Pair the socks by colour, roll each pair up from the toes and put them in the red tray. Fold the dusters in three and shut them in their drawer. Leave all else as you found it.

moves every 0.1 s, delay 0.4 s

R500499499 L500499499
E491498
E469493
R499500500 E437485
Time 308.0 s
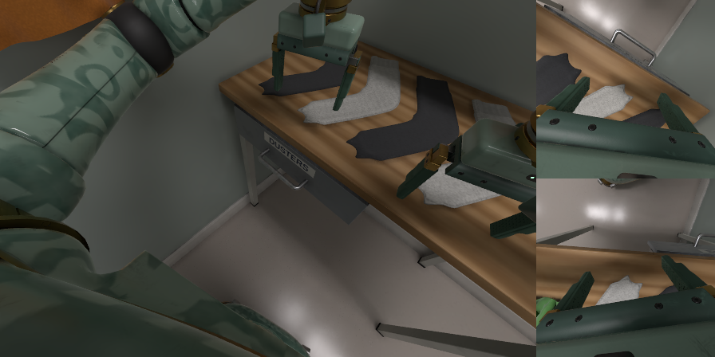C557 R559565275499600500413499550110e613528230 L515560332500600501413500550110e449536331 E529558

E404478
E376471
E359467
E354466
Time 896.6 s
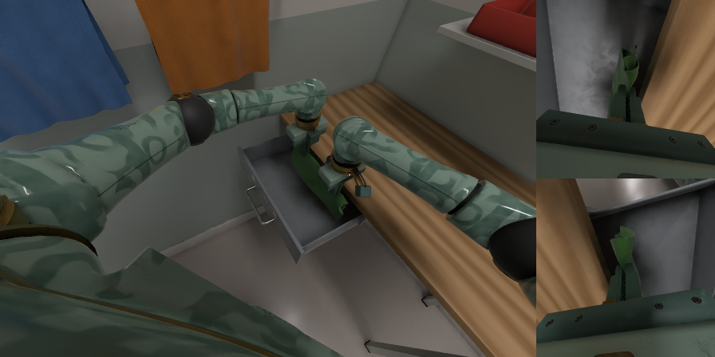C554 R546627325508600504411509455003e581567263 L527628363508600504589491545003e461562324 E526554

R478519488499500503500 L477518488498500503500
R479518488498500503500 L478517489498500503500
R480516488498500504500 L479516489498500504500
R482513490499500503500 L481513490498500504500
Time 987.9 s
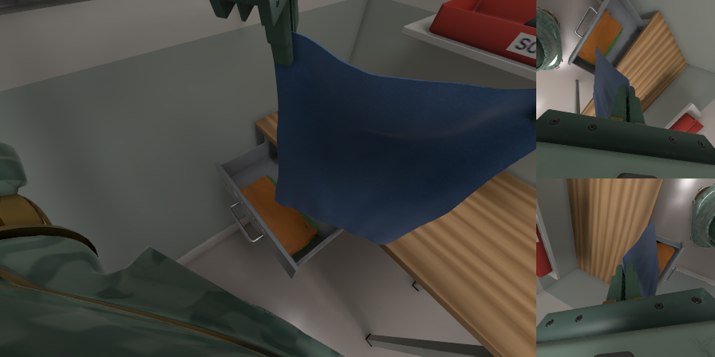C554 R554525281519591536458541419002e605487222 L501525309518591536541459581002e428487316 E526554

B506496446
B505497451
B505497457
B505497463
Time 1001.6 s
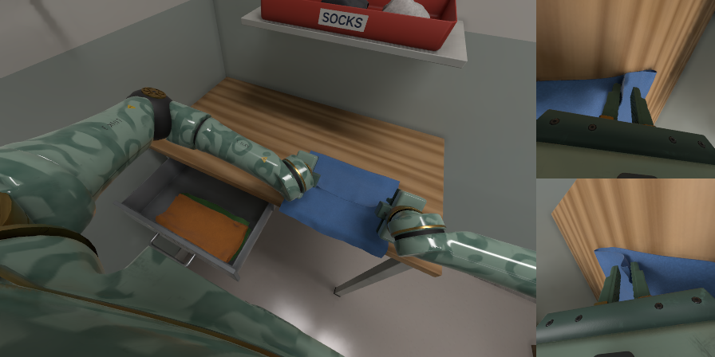C554 R578619310534570562467571438018e614559235 L526619340534571561534430562018e442559328 E526554

R493487487498501501505 L492487487499500501505
R493488487498500501500 L492487486498500501500
R493490487498500501507 L491491486498500501507
R492492485498500501500 L490493484498500501500
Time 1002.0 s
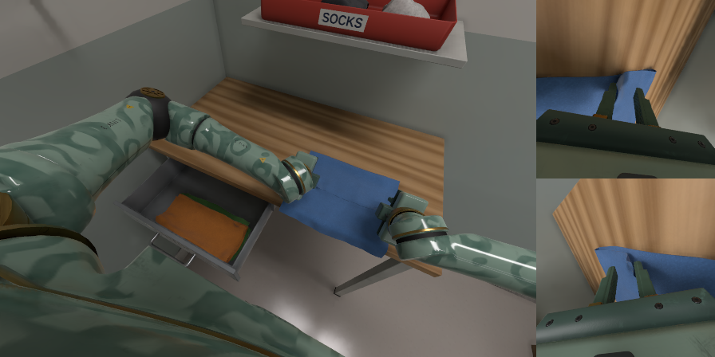C554 R577617307534570562466571438028e614559234 L525617337534571562534430562028e441559328 E526554

R490494482498500501506 L488493482498500501506
R488496481497500501500e500499501 L486495480497500502500
R489498481497500501504e499500502 L487498480497500502504
R490499483498500501500e499502501 L488499482
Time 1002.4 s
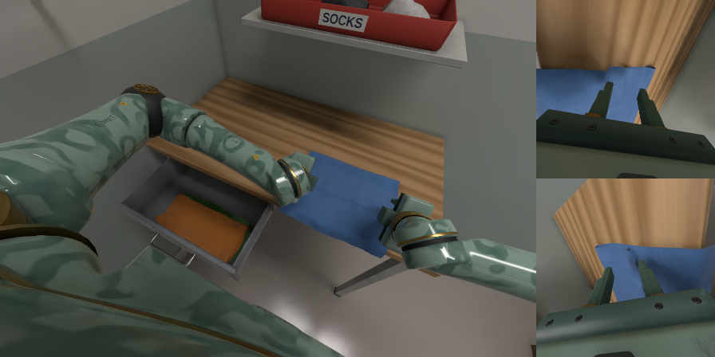C554 R573613302533573560465568436040e615558233 L521613332533573560535432564040e439558329 E526554

R492500485e499503500 L490500485499500501500
R495500491499500500500 L495500491499500501500
L498500497
hold
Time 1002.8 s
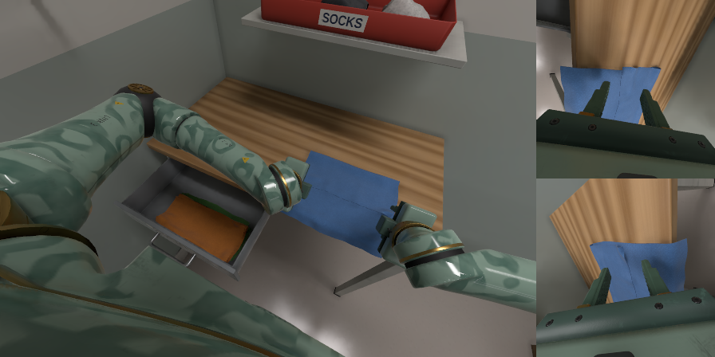C554 R569611294531576558464566434050e615558233 L516611324532576557537435566050e437559329 E526554

hold
R493503486499501501504 L493504485499500500504
R487508473498501502512 L487509473498499501512e503509498
R487514474498500502500 L487514474498499501500
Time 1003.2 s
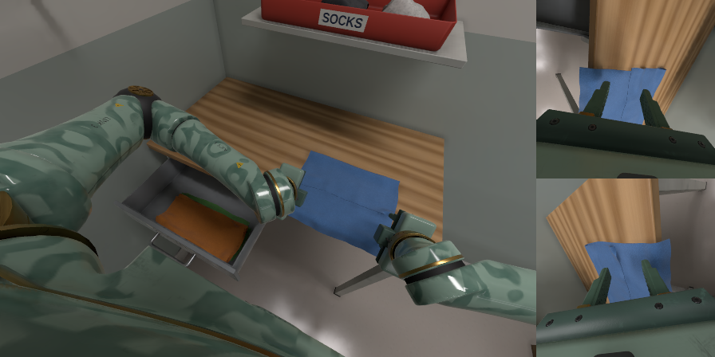C554 R567611291531576557464565433050e615559233 L513611321531577556537436567050e437559329 E526554

R491519484498500501508 L492519483498500501508
R496525493 L496525493
R500527500 L500527501
R503519505501500500500 L503519506501500500500
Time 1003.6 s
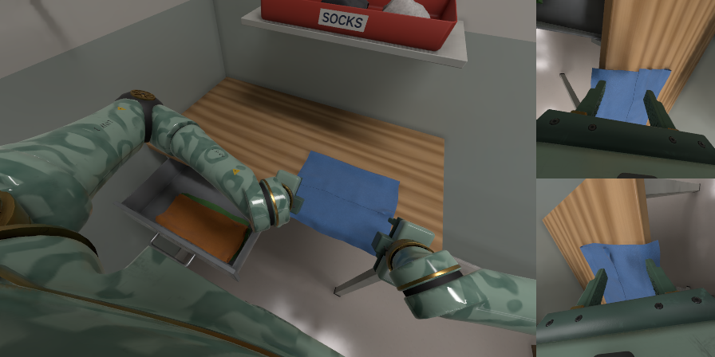C554 R564614284530578555462563432062e614563232 L510614314530578555537437568062e437562328 E526554

R504509509502500500496 L504509508502500499496
R505502511502500499500 L505502511502500499500
R506500511502500499500 L506500512502500499500
R504499508 L505499508501500499500
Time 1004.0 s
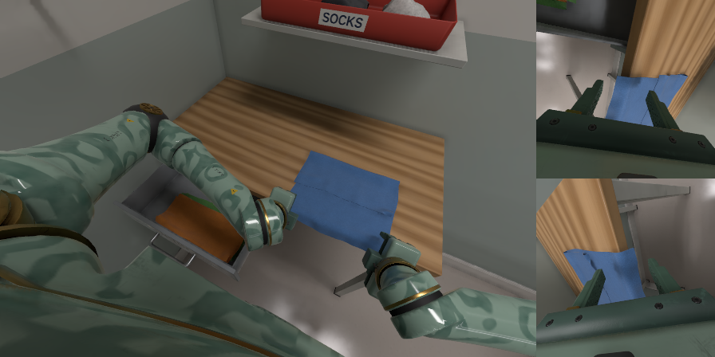C554 R562624282530579554462562431070e613568231 L509624312530579554538438569070e437567325 E526554

hold
R500499500
hold
hold
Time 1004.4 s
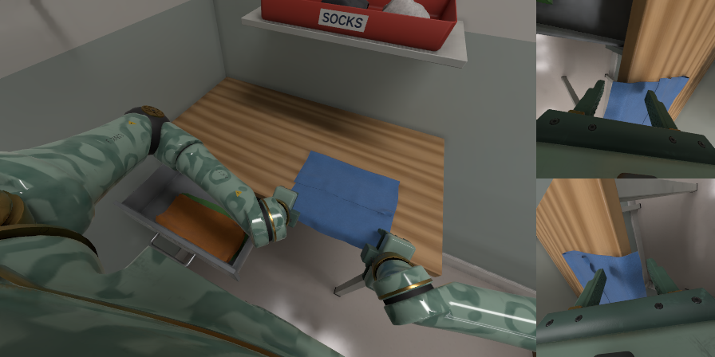C554 R565625287531577556462564433066e613567231 L511625316530577556537436567066e437567326 E526554

hold
R500497499500499500488e501496502 L499498499500500500488
R500495498500499499474e501495502 L498496499500500500474
R499494497 L498493498
R498493496500500500488 L498492497500500500488
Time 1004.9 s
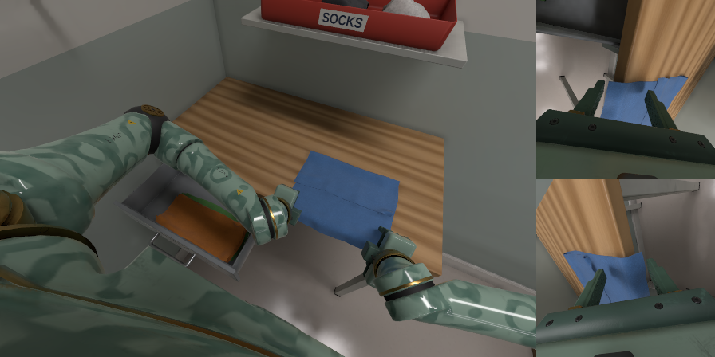C554 R565625287531577556462564433066e613567231 L512625316531577556537436567066e437567326 E526554

R498493496 L498494496
R498494496500500500487 L498495496500500500488
R497498496 L497497496e502499501
R497500495500500500492 L497500495500500500492e502499501
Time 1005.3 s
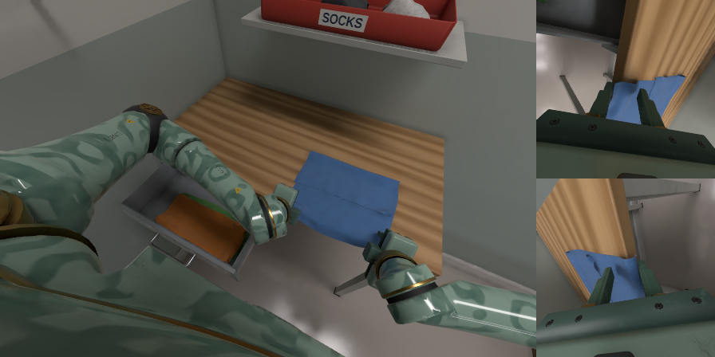C554 R565623286531577556463564433028e613565231 L511623316531577556537436567028e436566326 E526554

R497501495 L498502495
R498502495500500500495 L498502495500500500495
R498503496500500500495 L497502495
R498502497 L498502496
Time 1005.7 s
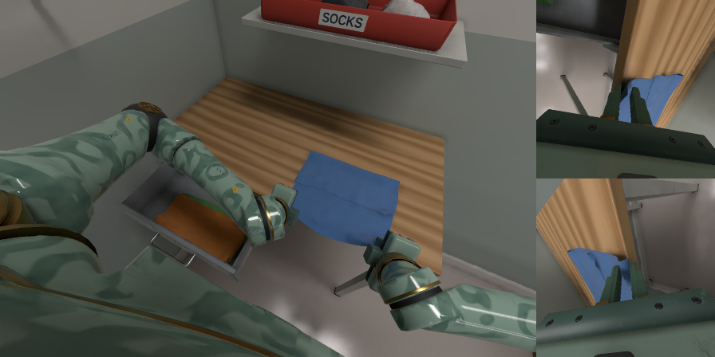C554 R564622284531577556463564433009e613566231 L510622314531577556537436567006e437565326 E526554

R498501497 L499501498
hold
R500500499
hold
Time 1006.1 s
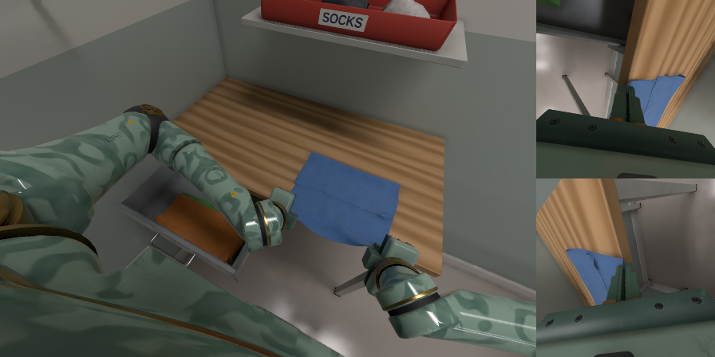C554 R563623283531577556463564433003e613567231 L509623312531577556537436568002e437567326 E526554

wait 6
B497500499
B485500499
B469500500
L498498496501500500500 B456500500
B451499500
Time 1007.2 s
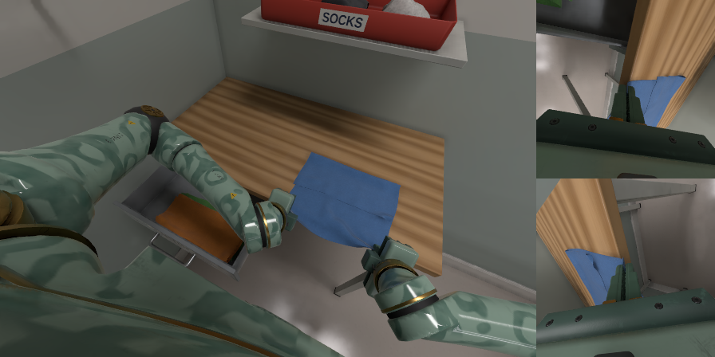C554 R563623282531577556463564433003e612567230 L509623312531577556537436568002e437567325 E526554

B453499499
B463500499
B479500500
hold
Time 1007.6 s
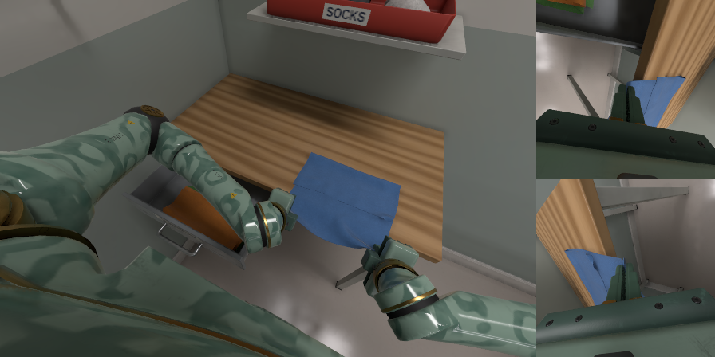C554 R563623283531577556463564433003e612567228 L509623312531577556537436567002e436567323 E526554

hold
hold
hold
hold
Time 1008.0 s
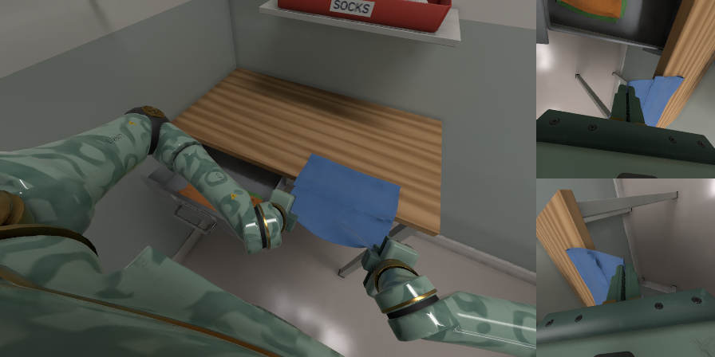C554 R563623283531576557463565433003e613568231 L509623312531576557537435567002e437567326 E526554

hold
hold
hold
L500499500500500500505
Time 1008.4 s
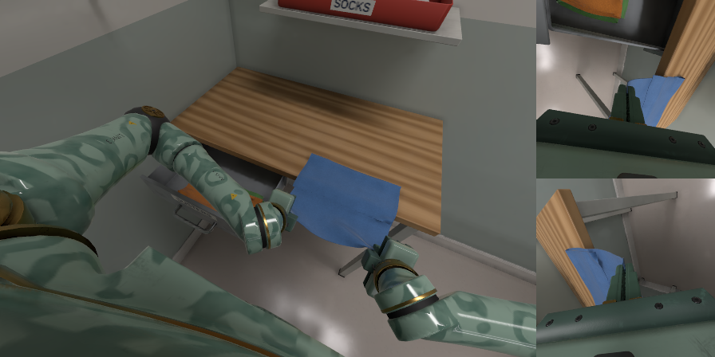C554 R563623283531577556463564433003e613567231 L509623312531577556537436567002e437567326 E526554

R500497500 L500497500
R500493501499500501500 L501494501499500501500
R501490502498500501500 L501490501498500501500
R502487503497500501500 L502487502497500501500
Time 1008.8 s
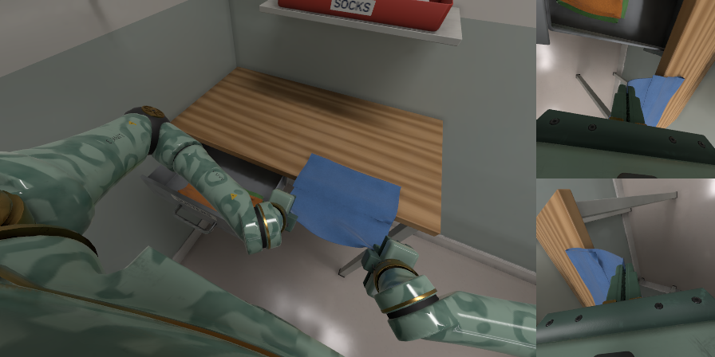C554 R563623283531577556463564433003e613567230 L509623312531577556537436567002e437567326 E526554

R502484504497500501500 L502484503497500502500
R503482505496500502500 L503481505496500502500
R504480507495500502500 L504480507496500503500
R505479508495500502500 L505479509495500503500
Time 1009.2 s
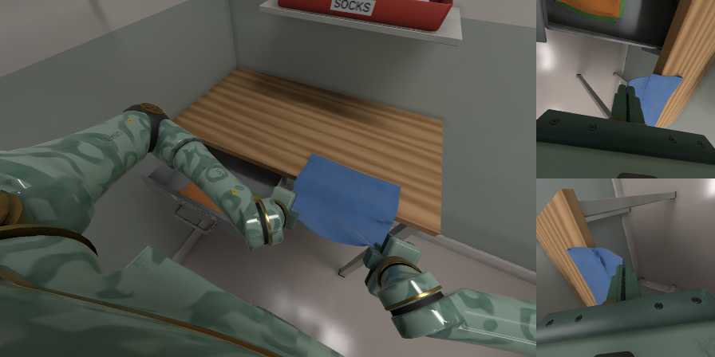C554 R563620283530578555463562432003e614565231 L509620313530578555538438569002e437564327 E526554

R507479510495500502500 L507479510495500503500
R508480512494500503500 L507479511494500503500
R508482514494500503500 L508482513494500503500
R508484515494500503500 L509484515494500503500
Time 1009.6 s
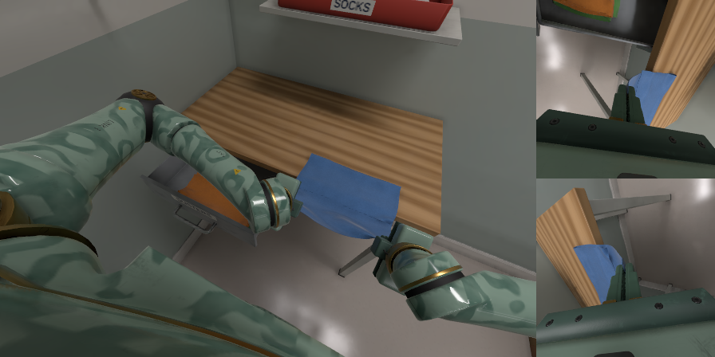C554 R564612286527582550461557428003e616558232 L511612315527582550540443572002e437557329 E526554

R510485517494500503500 L510486517494500503500
R511487519493500503500 L511487519494500503500
R511490519493500504500 L511490519493500503500
R511494520493500504500 L511494520492500504500
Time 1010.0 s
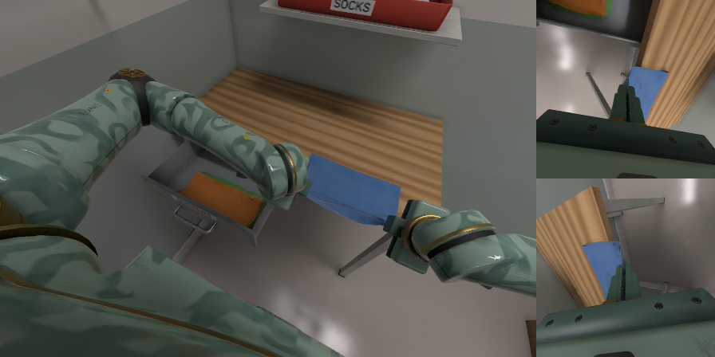C554 R568604291524587543459549423003e617550233 L514604320523587543542451576002e438550331 E526554

R512499521492500504500 L512499520492500504500
R512503521491500504500 L512502521491500504500
R512505520491501505500 L511505520491500505500
R510507519491501505500 L511507520491500505500
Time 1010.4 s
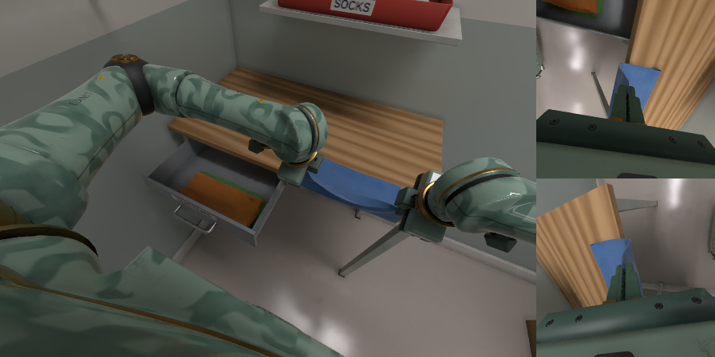C554 R572599299518592534456539419003e617546235 L519600328519592534544461581002e440546331 E526554

R510511517491500504500 L510510518491500504500
R509514516491500504500 L509513516492500504500
R508517514491500505500 L507517514492500504500
R507518512492500505500 L507519512492500505500
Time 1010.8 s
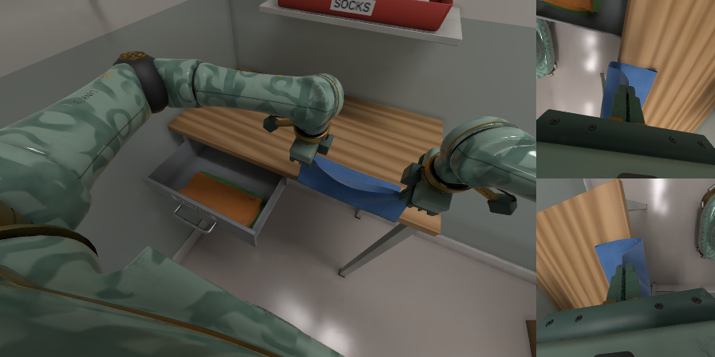C554 R577601307512597522453525415003e614546240 L524601337512597521547476585002e447546331 E526554

R505518509492500504500 L505519509492500504500
R503518507493500503500 L504518507493499504500
R502516505494500503500 L502516505494500503500
R502513503495500503500 L502513503495500503500
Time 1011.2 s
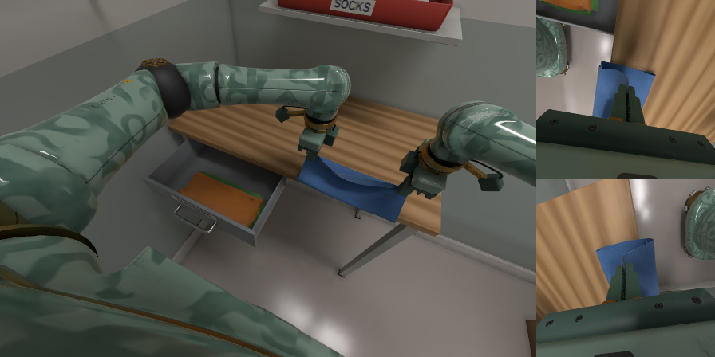C554 R581607314504600508452509413003e610549246 L528607343505600508548490587002e455550329 E526554

R501510502496500502500 L501510502496500502500
R501507501497500501500 L500507501497500502500
hold
hold
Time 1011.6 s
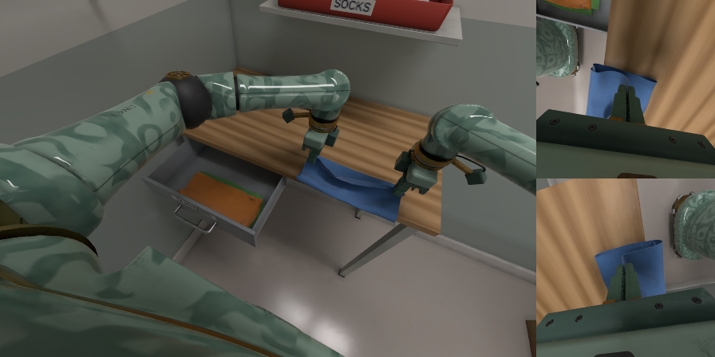C554 R583615317498600498452497412003e605553251 L529615346499600498548503588002e461553327 E526554

L500499499
hold
hold
hold
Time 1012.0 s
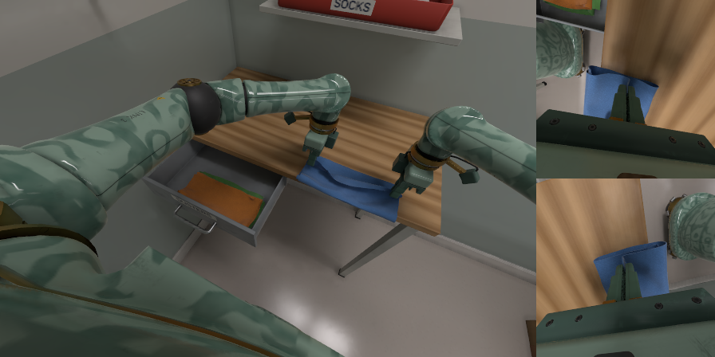C554 R583618318497600494452493412003e603554252 L529618347497600494548507588002e464554326 E526554

R502502502499500500500 L500502499
R504504505 L500505500
R503505505501500500500 L500505500
R501504503502500499500 L500503500501500499500
L500501499
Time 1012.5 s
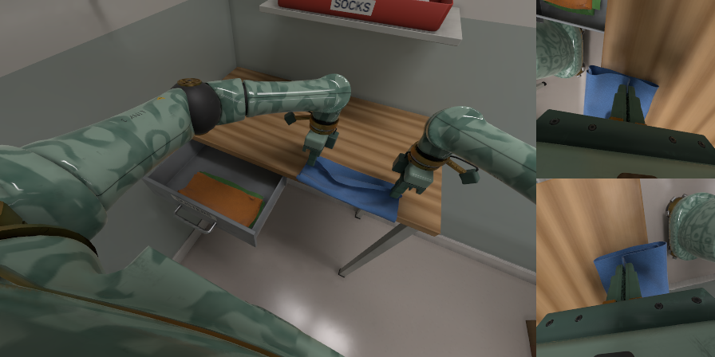C554 R583618318497600494452493412003e603554253 L530618347497600494548507588002e464554326 E526554

R499500500 L499500499
hold
hold
hold
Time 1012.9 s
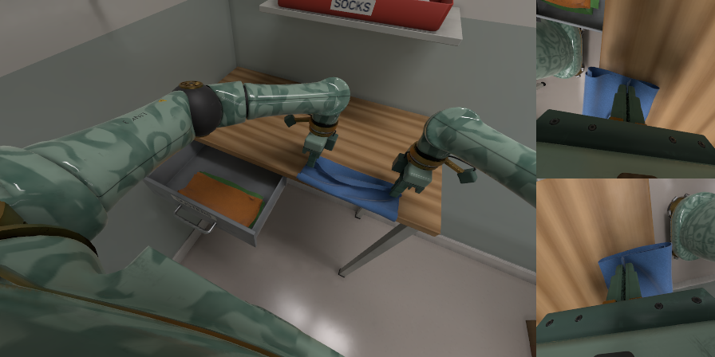C554 R585620319497600495452494412003e602555253 L530620347497600495548506588002e463556326 E526554

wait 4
R501500500501500500513 L500499501501500499514
R502500502502500499517 L500500502502500499518
R502500503503500498500 L501500503503500499500
R501499504504500498500 L502499503504500498500
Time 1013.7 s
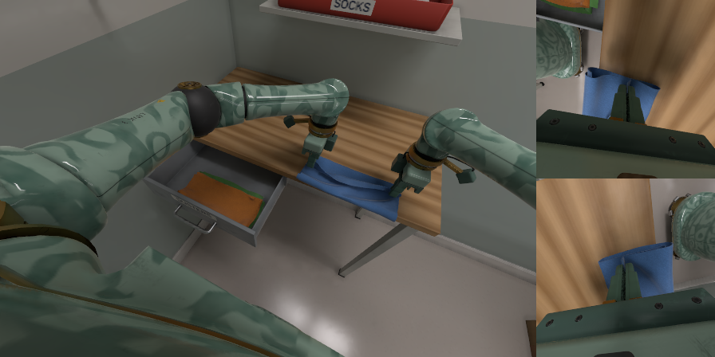C554 R584620320498600495452494412003e602555253 L530620347497600495548506588002e463556326 E526554

R501499503505500498500 L502498503505500497500
R501497503505500498504 L502498502505500497504
R502494502507500497500 L501494502507500496500
R501489502510500495504 L500490502509500495504
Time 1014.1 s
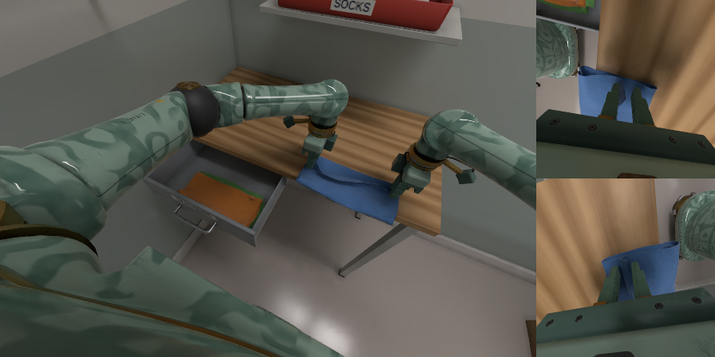C554 R585620321500600499452499412020e602555253 L530620348500600499548501588020e462556326 E526554

R500485500512500494500 L500485501511500494500
R499483499511499494500 L500483499511500494500
R499489499507500497500 L500489499507500496500
R500496500503500499500 L500496499
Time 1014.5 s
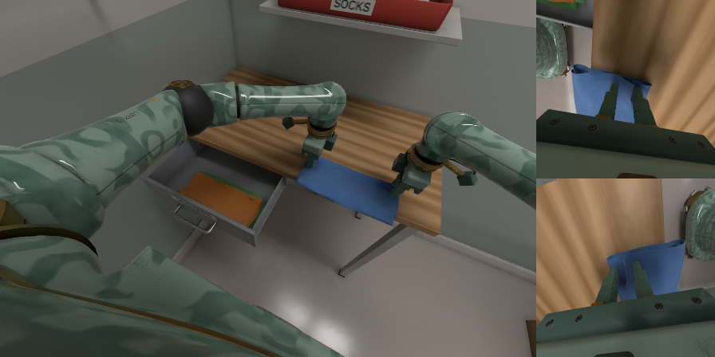C554 R586618322505599509452510413028e605554249 L531618349505599509548489587028e458555327 E526554

hold
hold
hold
hold
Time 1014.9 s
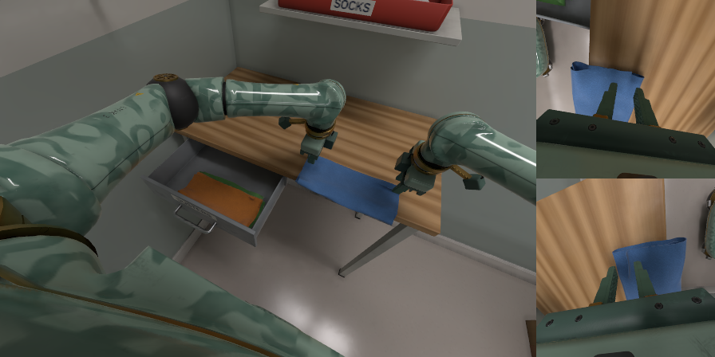C554 R586613322511597520453523415028e609553246 L531613349511597520547477585028e453554329 E526554

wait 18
R497500493498500501472
R494501487496500501500
R495505487493500502500
R496509491492500504500
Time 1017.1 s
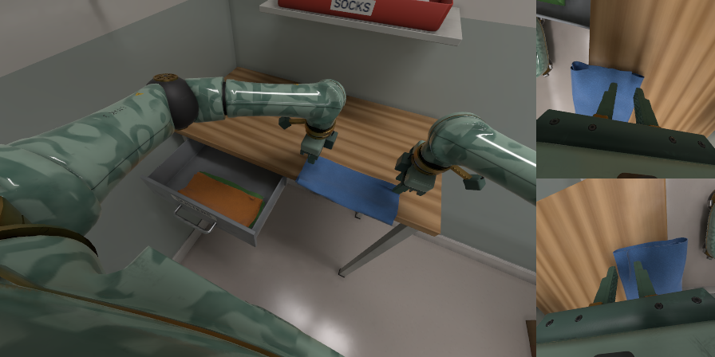C554 R586613322511597520453523414028e609553246 L531613349511597519547478586028e453554329 E526554

R497512495492500504500
R498513498493501504500
R501511502495500503500
R503507506496500502500
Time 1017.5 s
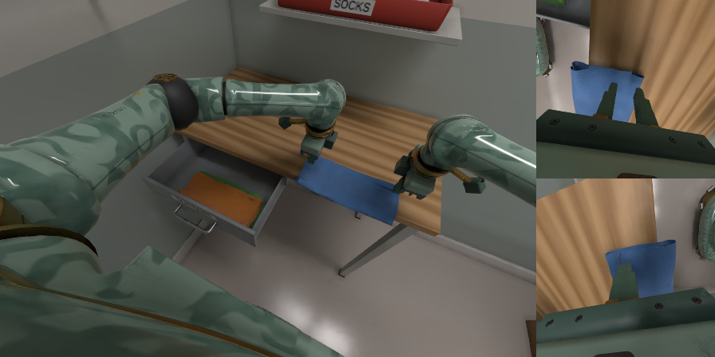C554 R584615318508599513453515413000e609553246 L531613349511597519547478585028e453554329 E526554

R505503509496500502500
R506501510496500502500
R506500511
R505500510
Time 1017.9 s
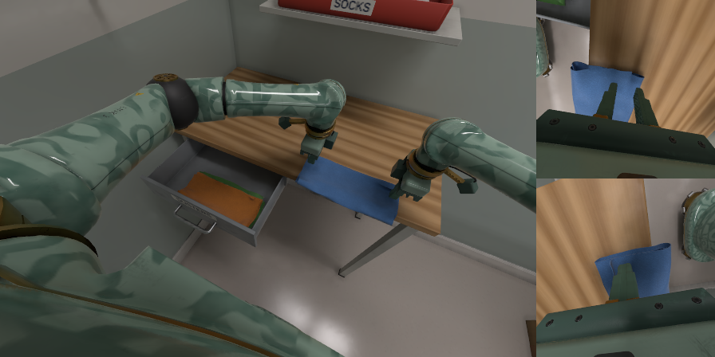C554 R584620318502600504452505412000e605555249 L531613349511597519547478585028e453554329 E526554

R503499506
hold
hold
hold
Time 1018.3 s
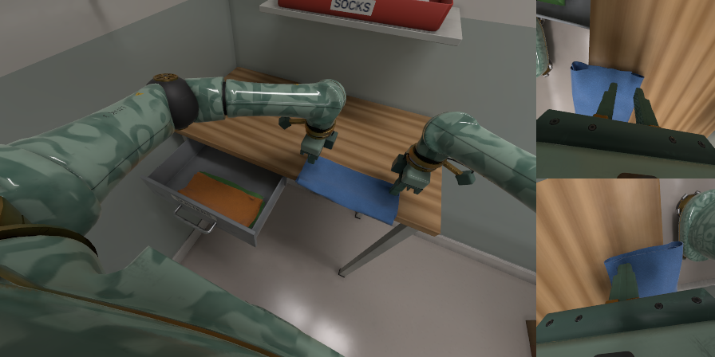C554 R586621322500600500452500412000e601556254 L531613349511597519547478585028e453554329 E526554

R500500499
R501502500
R501503500
R500503500
R499502499
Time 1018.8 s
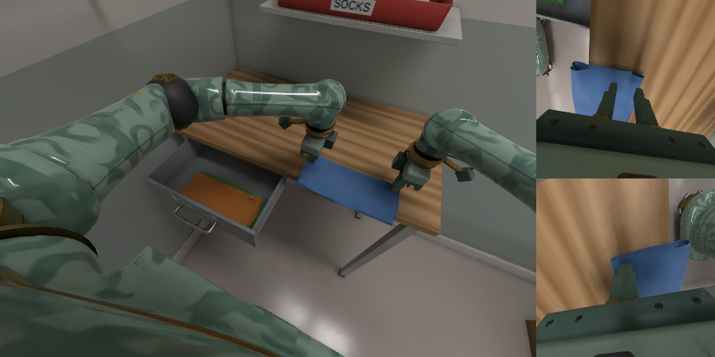C554 R587621323500600500452500412000e601556254 L531613349511597519547478585028e453554329 E526554

R499502499
R499502499
R500502500
R500502500
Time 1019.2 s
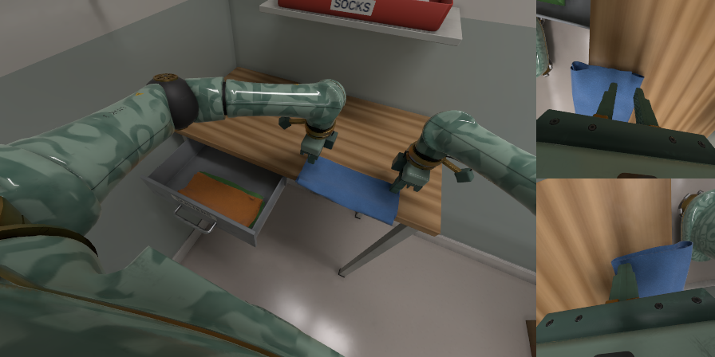C554 R587622323500600500452500412000e601556254 L531613349511597519547478586028e453554329 E526554

R500499499
hold
hold
R499500500
hold
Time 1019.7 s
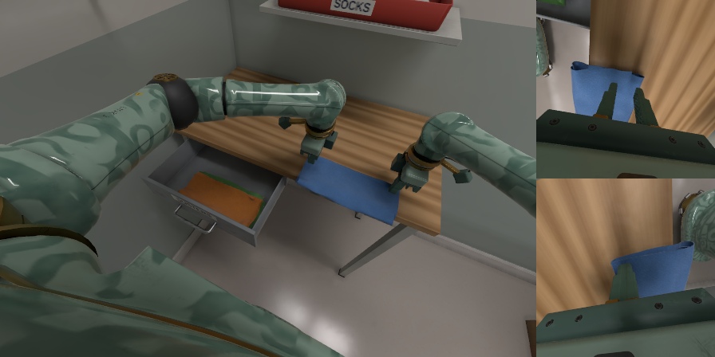C554 R587623324500600500452500412000e601557254 L531613349511597519547478585028e453554329 E526554

hold
R499495499
R499490499500500500514
R500485500
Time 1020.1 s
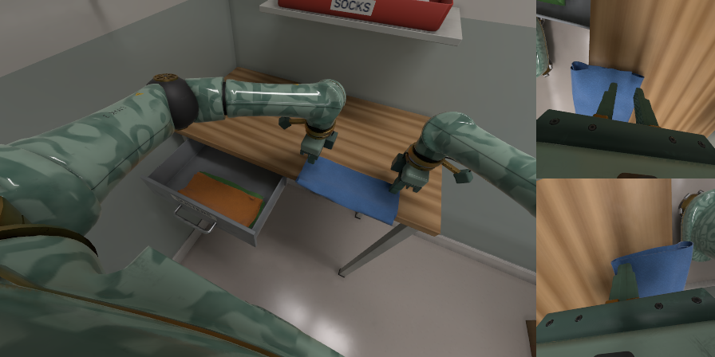C554 R587622324500600500452500412000e600556254 L531613349511597519547478585028e453554329 E526554

R501482500
R500487500
R500495499
hold
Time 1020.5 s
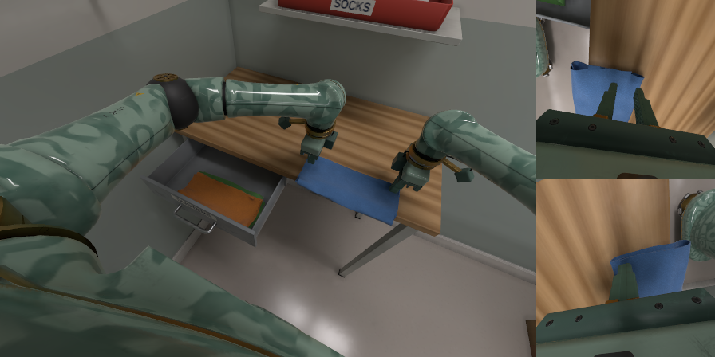C554 R587620323500600500452500412014e601555254 L531613349511597519547478586028e453554329 E526554

hold
hold
hold
hold
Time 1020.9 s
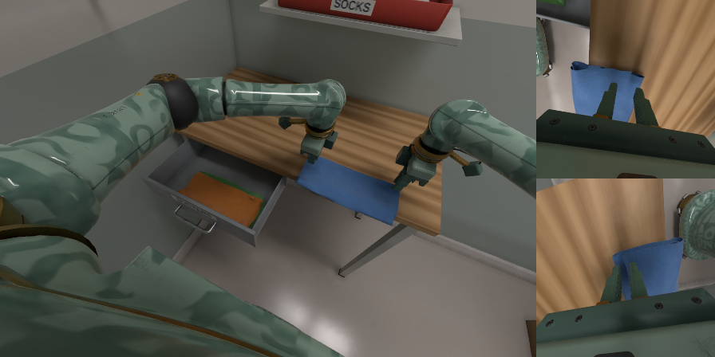C554 R587616323500600500452500412014e602553254 L531613349511597519547478586028e453554329 E526554

R499499500
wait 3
R499498500501500499503 L500497498501500499500
R499495500503500498506 L500494497503500498504
R499492500506500497500 L499491495505500498500
R499491499508500496506 L499490493507500497505
R498490498510500495500 L498490491508500496500
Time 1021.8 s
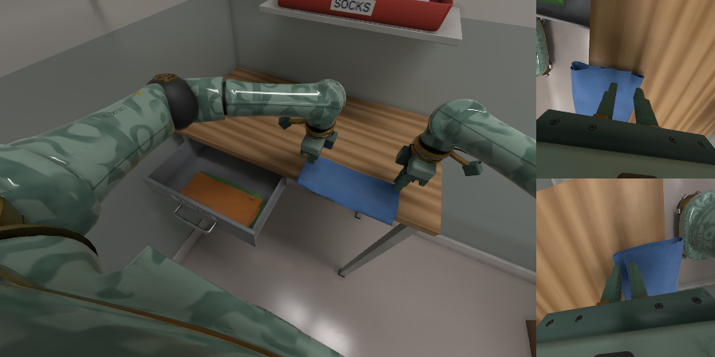C554 R587616323500600500452500412014e602553254 L531613349511597520547477585028e453554329 E526554

R496489496511500494506 L497492488509500495504
R494489494513500494500 L496495485511500495500
R493491491514500493506 L495498483511500495505
R492494489514500493500 L494498481511500494500
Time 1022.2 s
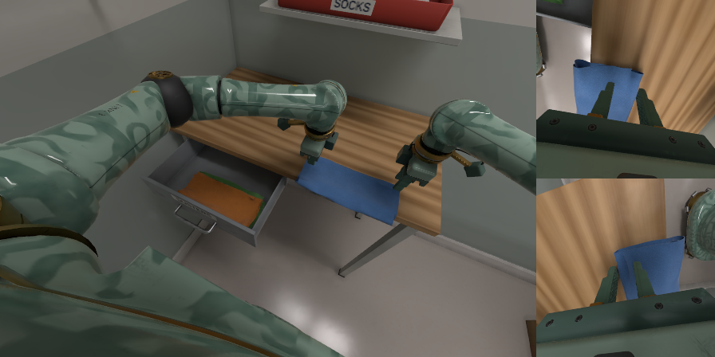C554 R587613324506599509452511413026e606552250 L531610347515595527546469583037e449552330 E526554

R490496487514500493506 L492499480511500494505
R487497482514500493500 L492500479512500494500
R484498476513499494506 L493500480512500494505
R482499473513499494500 L495500481511500494500
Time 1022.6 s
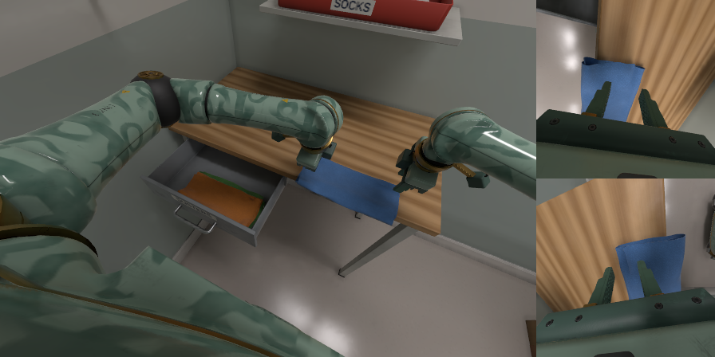C554 R584609321516595528455532417038e611552243 L529608341523588542542453577046e445554330 E526554

R482499472514500493506 L495502481511500494505
R482501475514500493500 L496506481511500494500
R484503479514500493506 L497509481512500494505
R484507482514500493500 L498511482512500494500
